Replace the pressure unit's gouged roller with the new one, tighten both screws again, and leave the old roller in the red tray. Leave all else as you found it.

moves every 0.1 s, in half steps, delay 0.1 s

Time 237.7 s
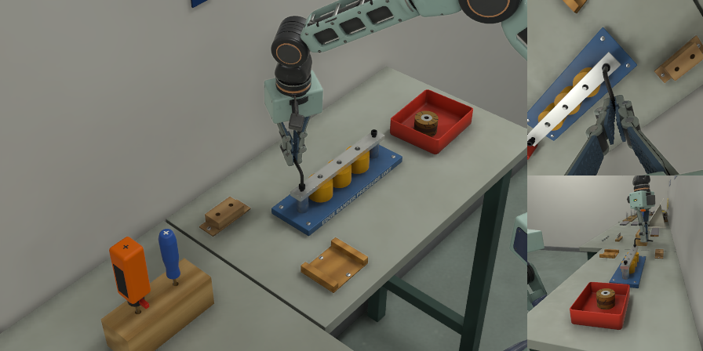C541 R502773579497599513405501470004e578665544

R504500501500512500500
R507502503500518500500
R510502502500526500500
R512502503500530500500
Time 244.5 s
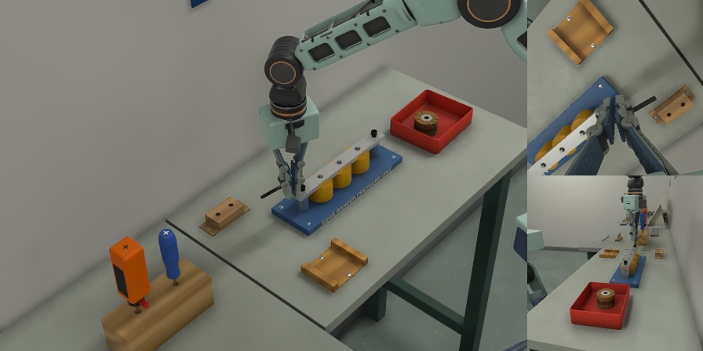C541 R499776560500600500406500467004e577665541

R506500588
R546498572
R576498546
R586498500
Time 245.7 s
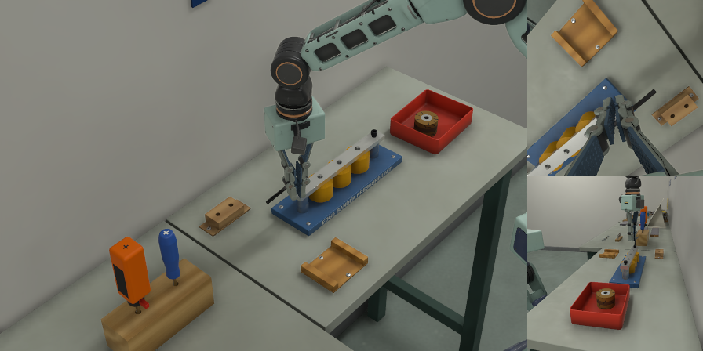C541 R501776558500600500406500467004e578664541

R475502568
R498500558
R510498545
R513500527
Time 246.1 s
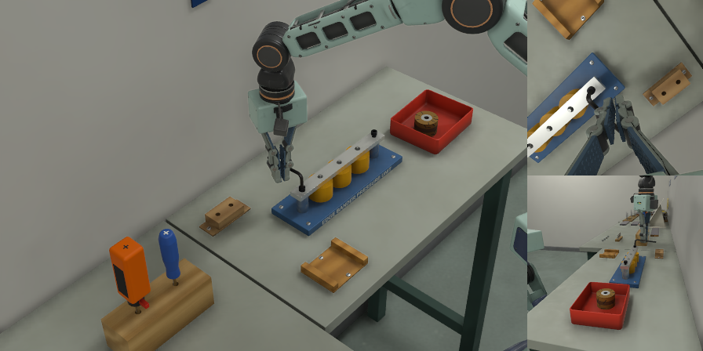C541 R496776571500600500406500467004e573671547

R510498519
R497486518
R486472525
R496470520
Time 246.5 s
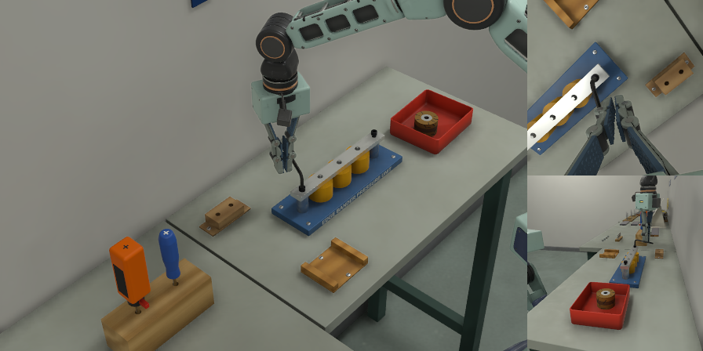C541 R496774576499600500406499467004e574671550

R514476512500500500518
R527484509
R529496509
R517502507
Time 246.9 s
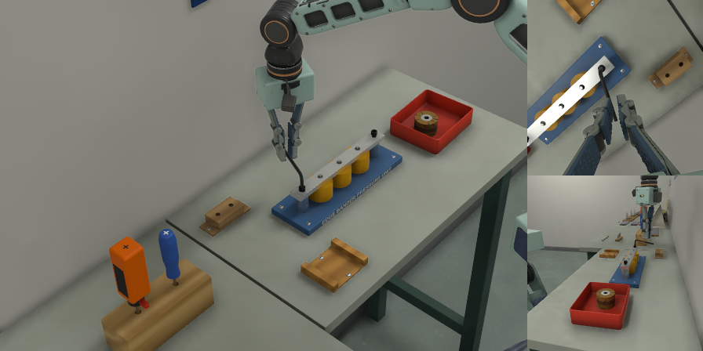C541 R500769579499600500406499467016e576669551

R506500502
hold
hold
hold
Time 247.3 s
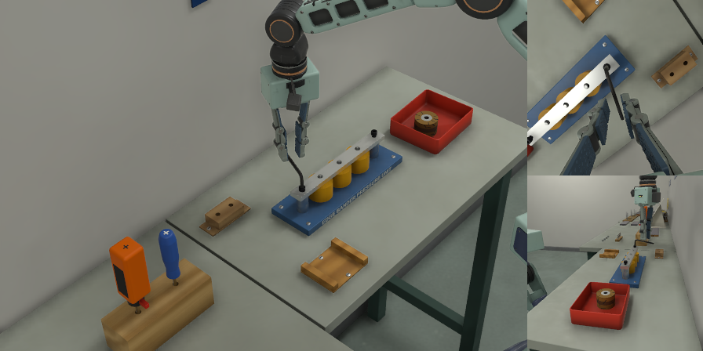C541 R501769580499600500406499467022e578667551

hold
hold
hold
hold
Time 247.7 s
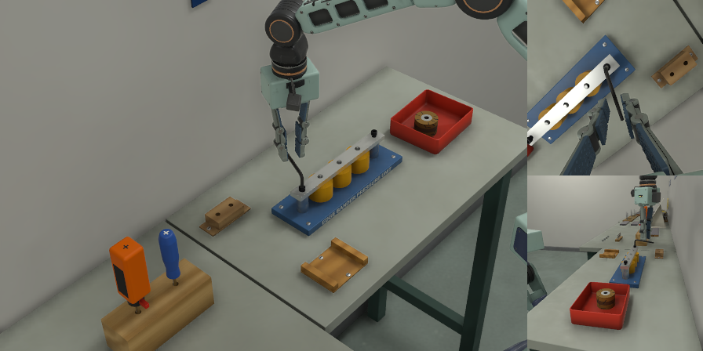C541 R501769580499600500406499467022e578667551

hold
R500506500
R500512500500498500500
R500520500
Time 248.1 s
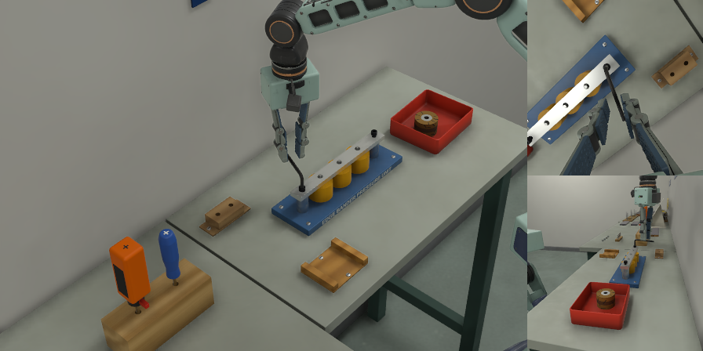C541 R501770580499600500406499467022e578667551

R498522499500498500500
R497520501
R497514501500498500500
R500506500
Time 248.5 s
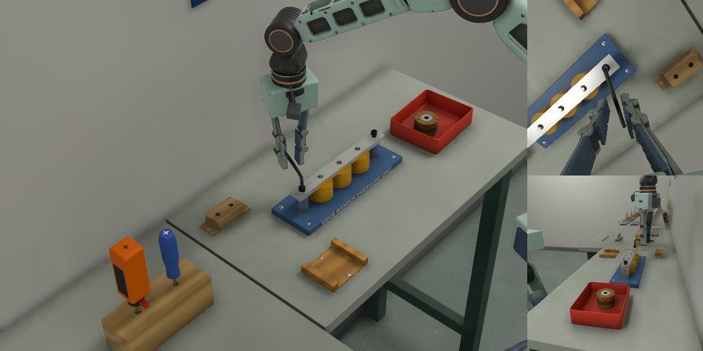C541 R501775580499600500406499465022e576669551

hold
hold
R500500500500500500478
hold
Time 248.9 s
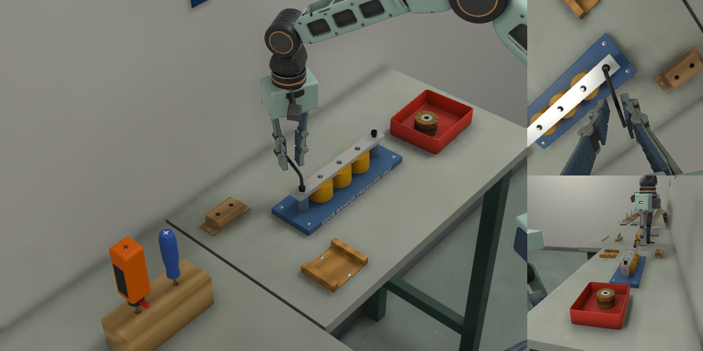C541 R501775580499600500406499465022e576669551

hold
hold
hold
hold
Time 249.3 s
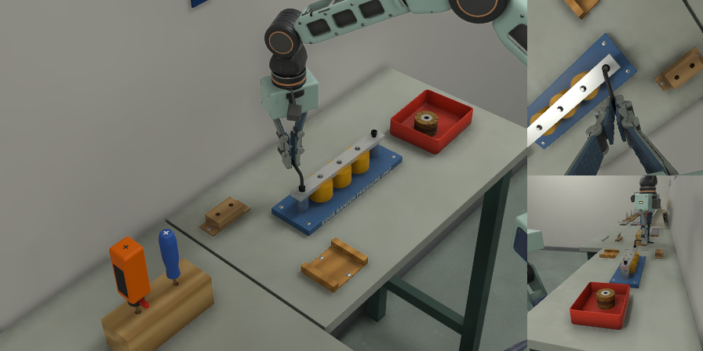C541 R501775580499600500406499465004e576670551

hold
R502498501502504501500
R504498500506508502500
R509496499509516504500
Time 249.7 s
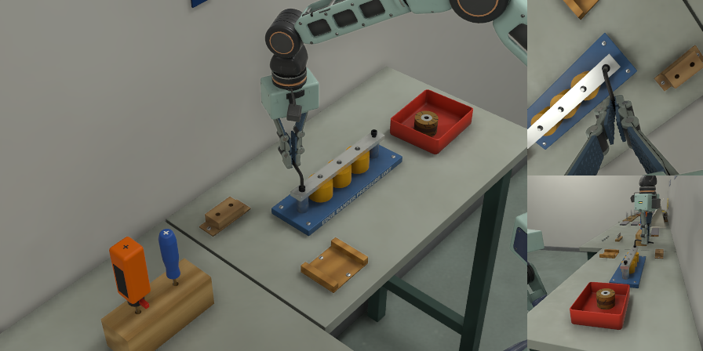C541 R501775580499600501406499467004e576669551

R512496498510524502500
R513498499506528500500
R513500501504530500500
R515500500502534501500
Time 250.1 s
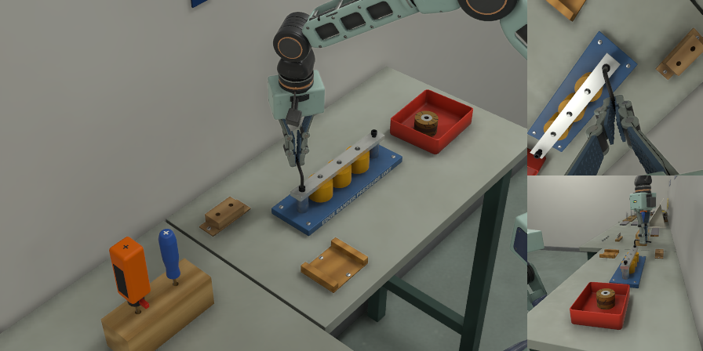C541 R504774580498600507401499484004e578666547

R515500500500534500500
R513500499500534500500
R514500497501536498500
R515500495501536498500
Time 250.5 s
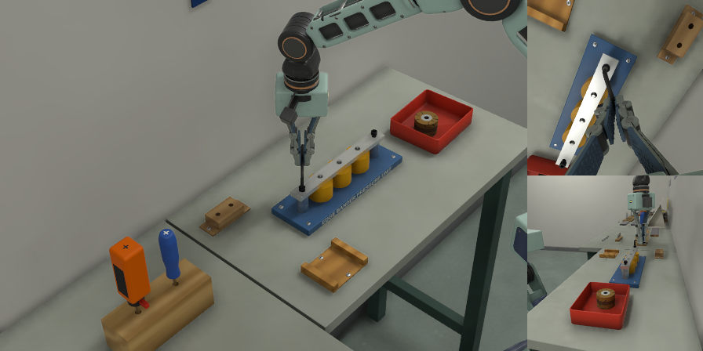C541 R507774580499600507400499508004e579664544

R515500495500536500500
R516500493502536501500
R514500493503536499500
R514500493501536498500
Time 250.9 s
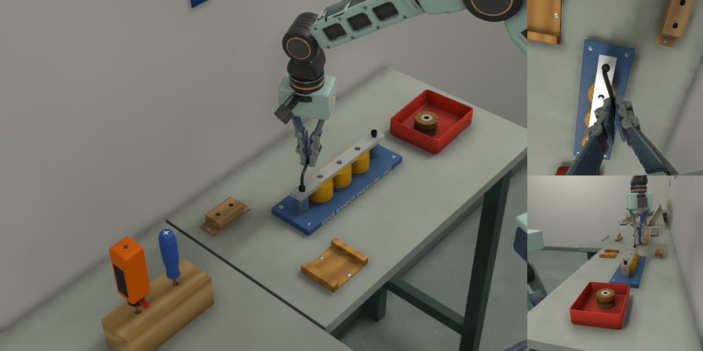C541 R510774579501600507406499533004e579663542

R514500491500536500500
R513500490500534500500
R510500491501530498500
R507500492501524498500
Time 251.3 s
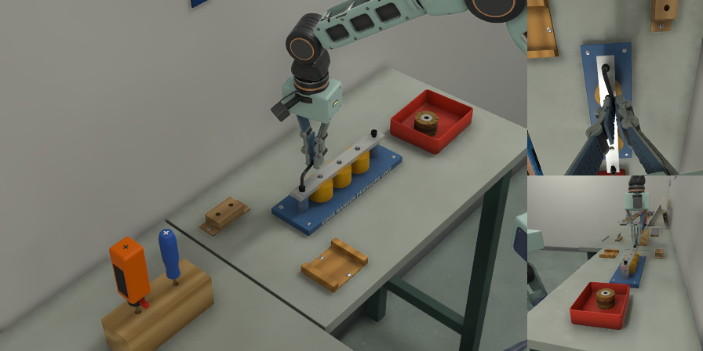C541 R513774578503600506416499554004e580662540

R507500492500520500500
R505500493500516500500
R502498494501512498500
R502498494
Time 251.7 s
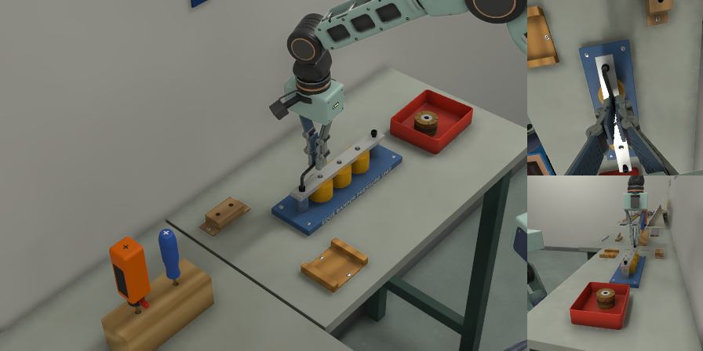C541 R514774577504600505422500562004e580662539

hold
hold
R501498498502502501500
R499498497502498501500
R497498501500494500500
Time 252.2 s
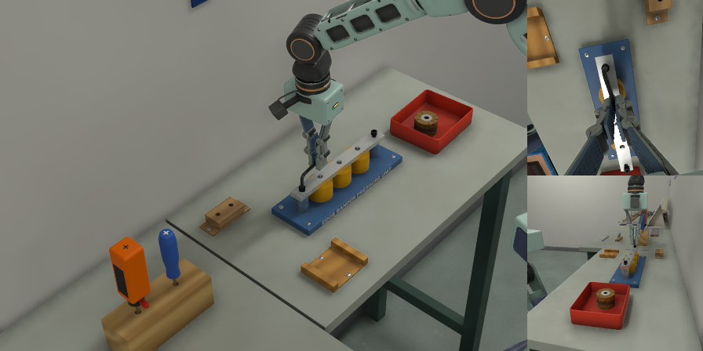C541 R514774577504600506422499562004e580662539

R495498502500488500500
R495494502500488500500
R497490503502488501500
R498486506500490500500
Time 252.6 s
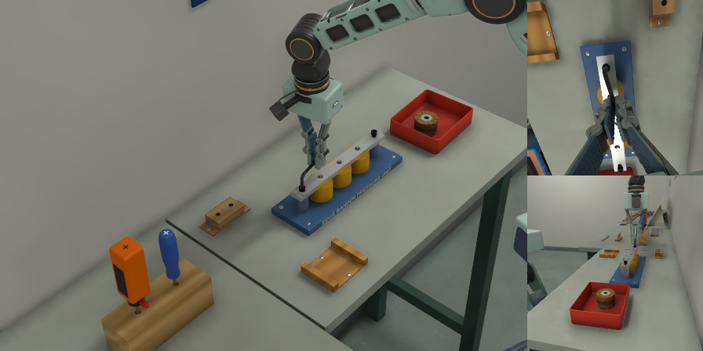C541 R513774578504600506418500557004e579662539

R503480510500488500500
R505474519500480500500
R507474525500472500500
R509480525500468500500
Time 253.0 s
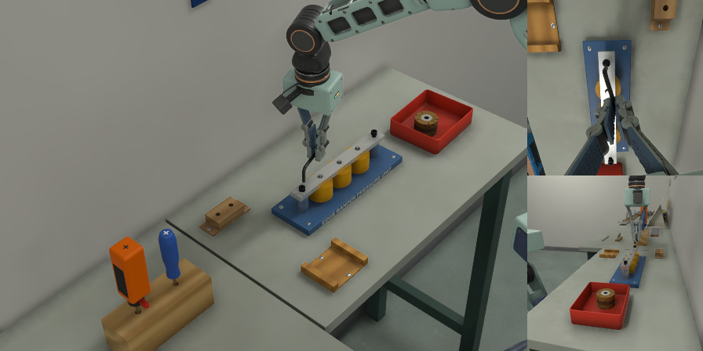C541 R514769581503600507411499545004e582660541

R511486526500466500500
R512492524500464500500
R513498522500462500500
R513500520500464500500
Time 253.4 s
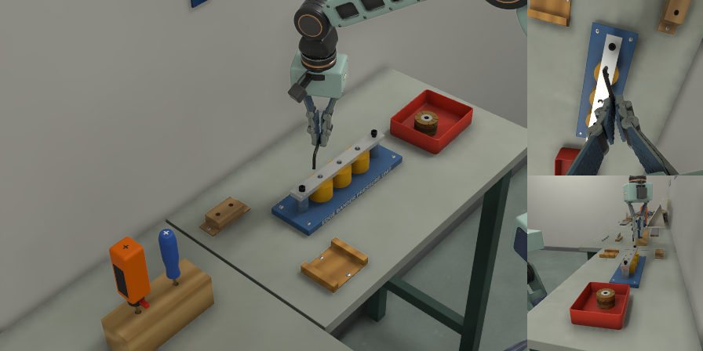C541 R516766585501600507403499523004e585659544

R513498520500464500500
R513498520500464500500
R513500520500462500500
R513500520500462500500
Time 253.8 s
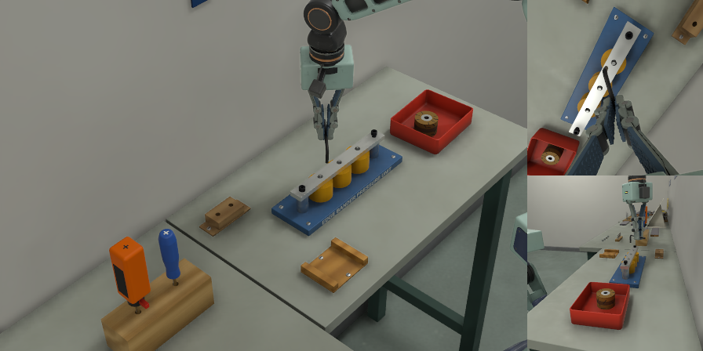C541 R518766590499600508400499495004e588657547

R512500520500464500500
R513500520500464500500
R513498520500464500500
R513498520500462500500
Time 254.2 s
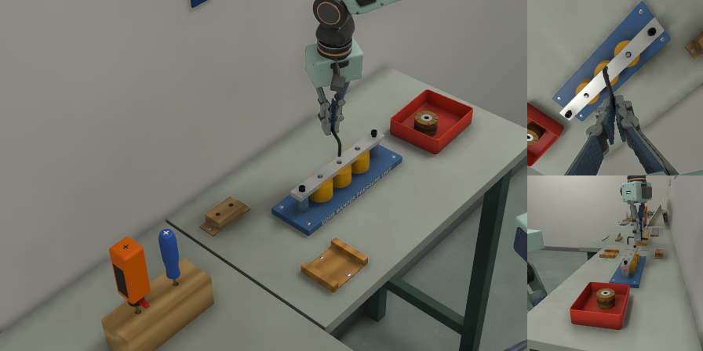C541 R521766594496600507406499467004e591656551

R512498520500462500500
R513500522500464500500
R513500520500464500500
R513500520500464500500
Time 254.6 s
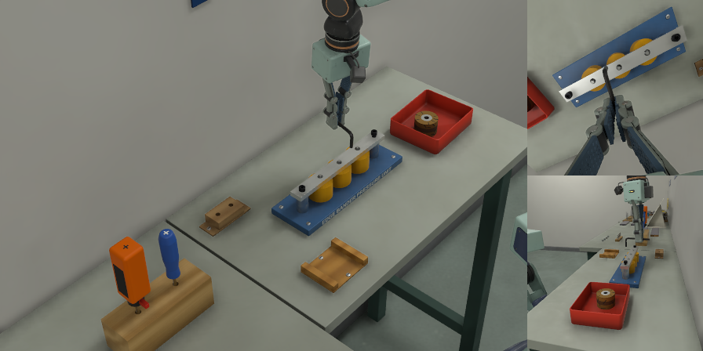C541 R524766599495600506419499442004e594656555

R512498520500464500500
R513500520500462500500
R513500520500464500500
R513500520500464500500
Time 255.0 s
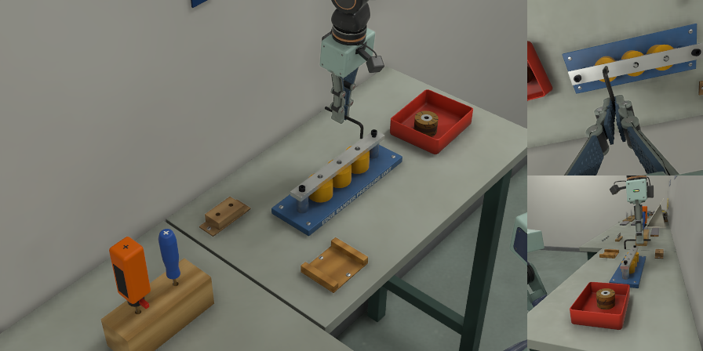C541 R527766603493600505438499421004e598655559

R513500520500464500500
R512500520500462500500
R512500520500464500500
R507506516500466500500
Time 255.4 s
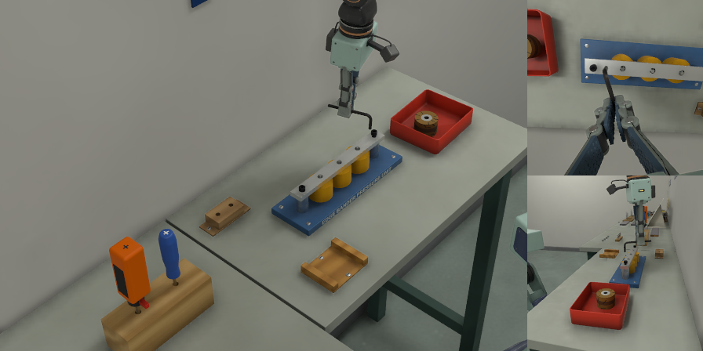C541 R530766608492600503463499407004e600656563

R500512511500468500500
R495514507500476500500
R493512501502486501500
R496504500502494501500
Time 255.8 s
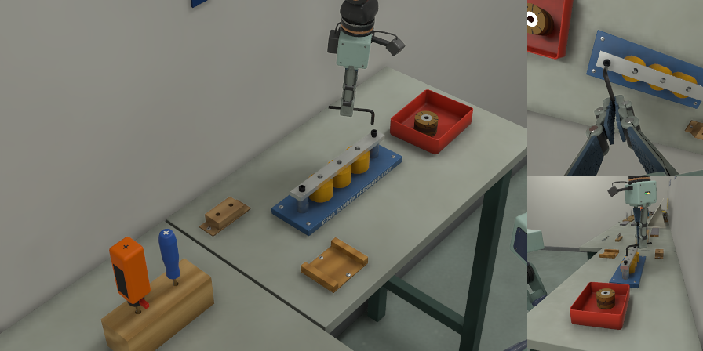C541 R530768611492600501485499401004e601658567

hold
R500500500
hold
hold
R503502499
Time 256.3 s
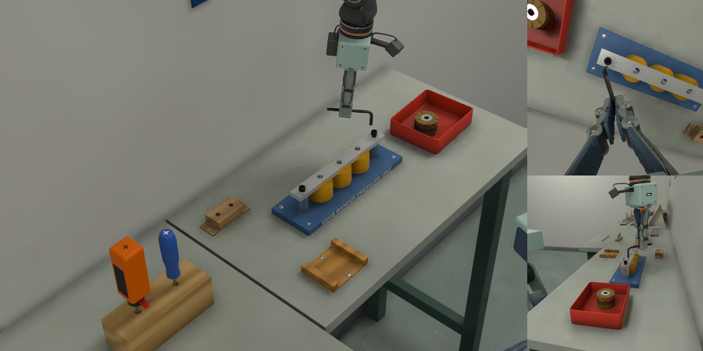C541 R529769611491600501487500401004e601658567

R503504497501500498500
R506506496501500496500
R507510492
R507512494501500498500
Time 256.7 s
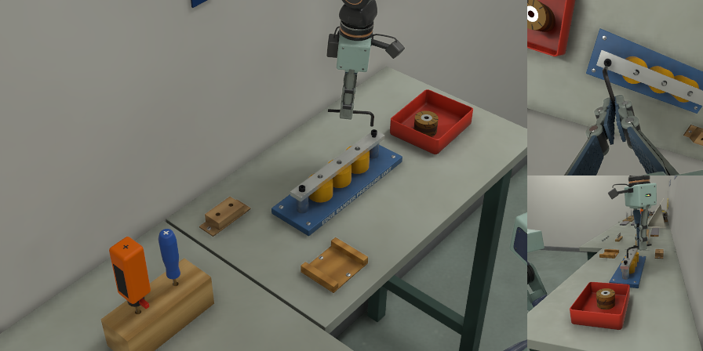C541 R530770610492600502488501401004e600658567

R503510497
R500510500
R500510500
R500508500
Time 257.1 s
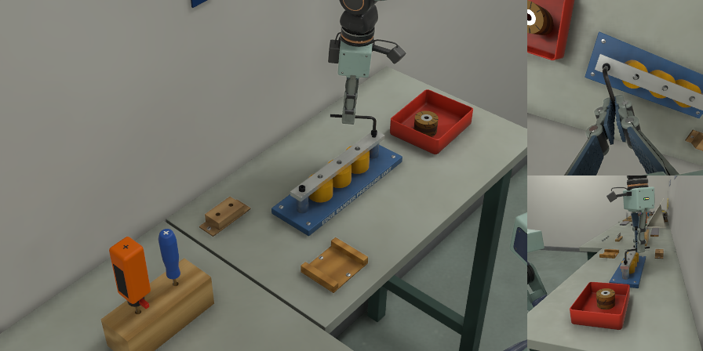C541 R531772609493600502488501401004e600658567

hold
hold
hold
R501502503500506500500
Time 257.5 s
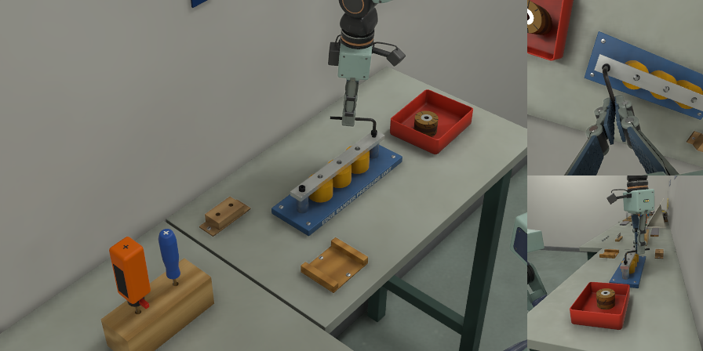C541 R531773609493600502487501401004e600659567

R502502505500512500500
R501502509500520500500
R504502512501526498500
R504502512501528498500
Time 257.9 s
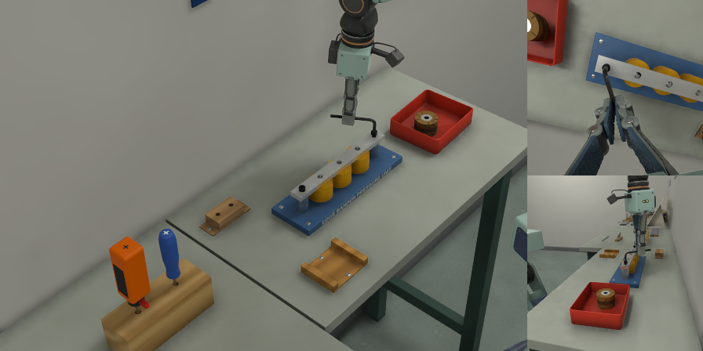C541 R531773611494600503476501403004e599659567

R506500513502528501500
R504500510502522501500
R503500508500514500500
R501502503500506500500
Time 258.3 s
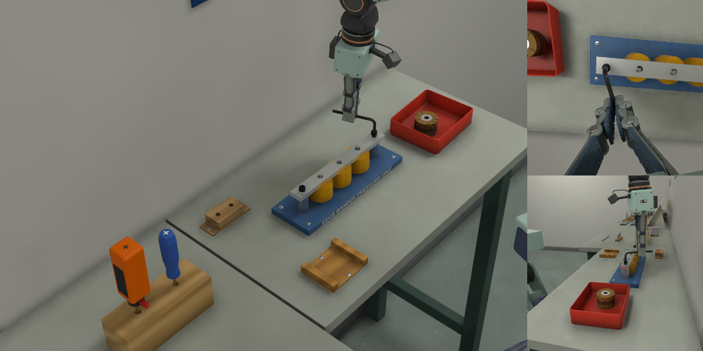C541 R532773613494600504459501409004e598659566

R500500500500502500500
R500500500
hold
R500500500500500500510
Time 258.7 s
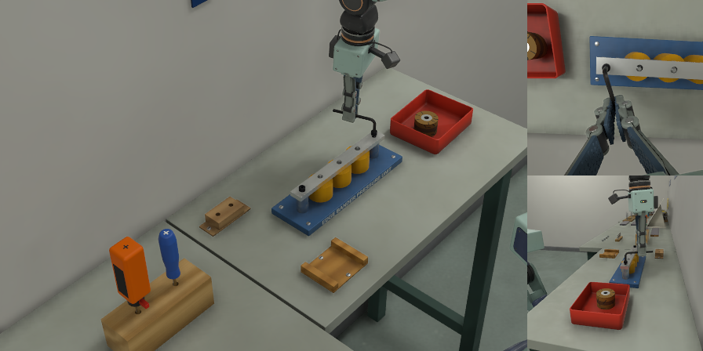C541 R532773613495600504457501410004e597660566

R500500500500500500508
hold
hold
hold
R501494498
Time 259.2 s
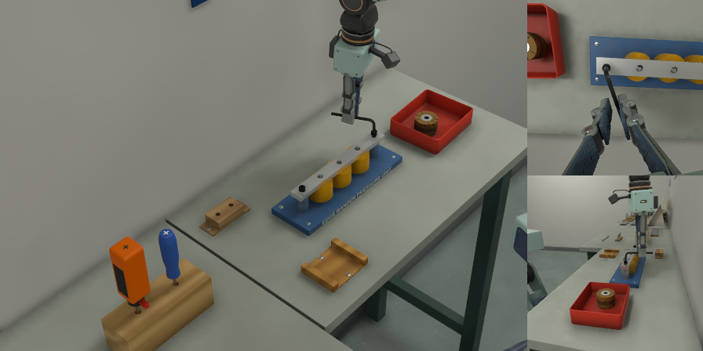C541 R532773613495600504457501410014e597660566

R503488497500498500500
R503480497500496500500
R499476497501492498500
R494480489499486497500
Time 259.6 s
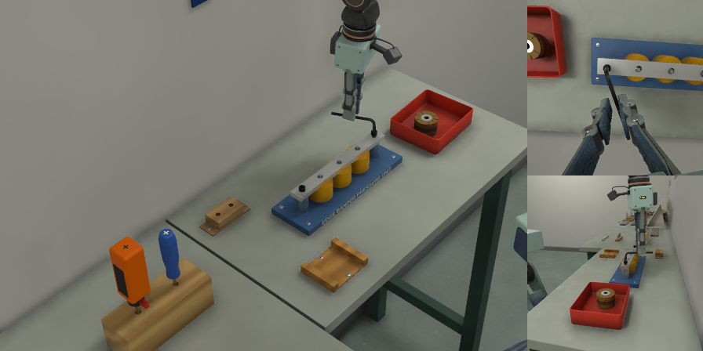C541 R533770613495600504459501409014e599658565

R489488478497480497493
R487498473497478497500
R483510472497478497500
R489522478497480497500
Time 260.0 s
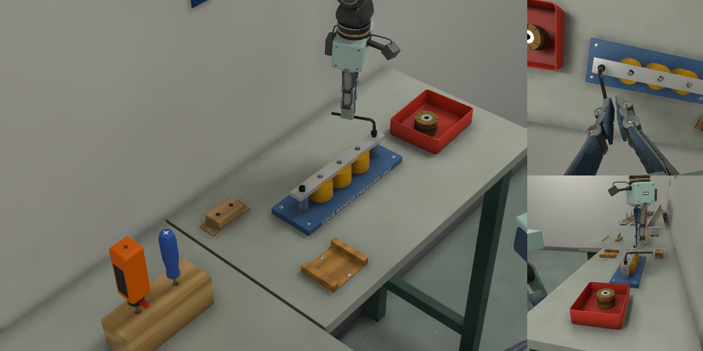C541 R530768608497600502473501404004e598658565

R496526490499480497500
R499524497499480497500
R500518500499482497500
R500512500499488497500
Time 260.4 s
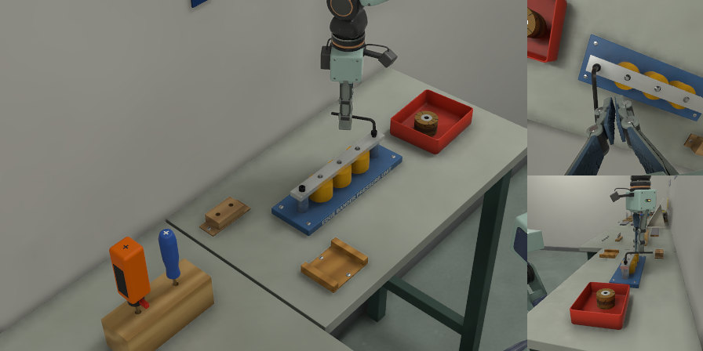C541 R529774606499600500490500401004e596661567

hold
hold
hold
R517506516
R536510534
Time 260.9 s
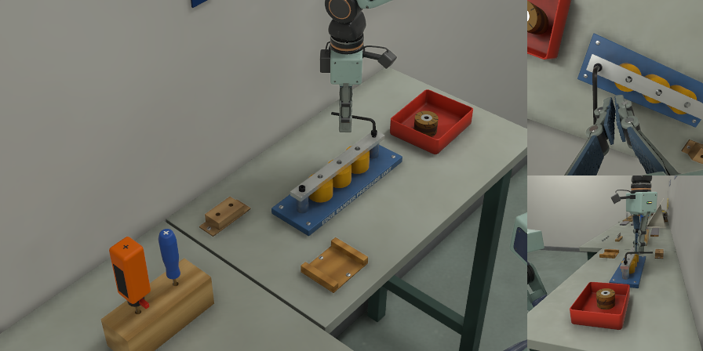C541 R529775606500600500492500400004e596662568

R552508553
R562504561
R576500537
R584498499
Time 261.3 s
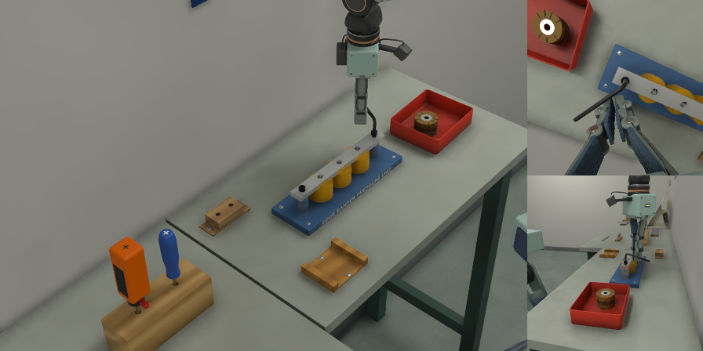C541 R539776616500600500491500400004e600661571

R572498455500500500500
R543500425
R500500414
R460500422
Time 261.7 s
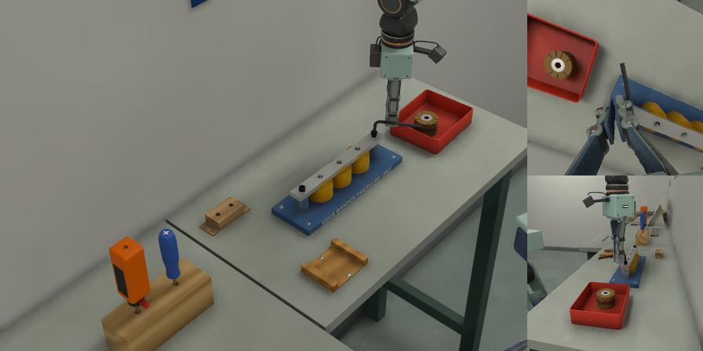C541 R554776606499600500491500400004e609652563

R429502452
R413502491
R421500535
R448500570
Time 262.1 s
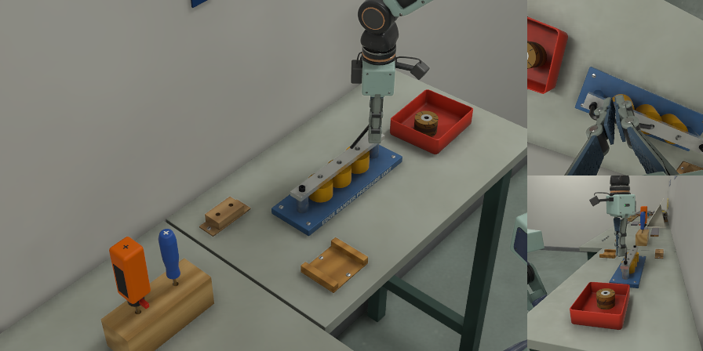C541 R541776598500600500491500400004e602655563

R491500587
R532502582
R567500553
R586498517
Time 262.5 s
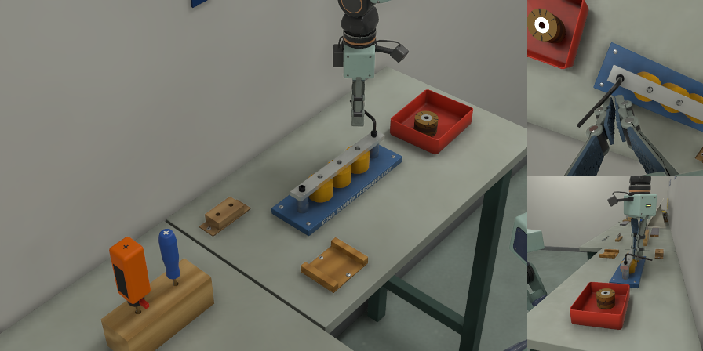C541 R537776615500600499491499400004e599662571

R578498471
R559500438
R517500419
R478498416
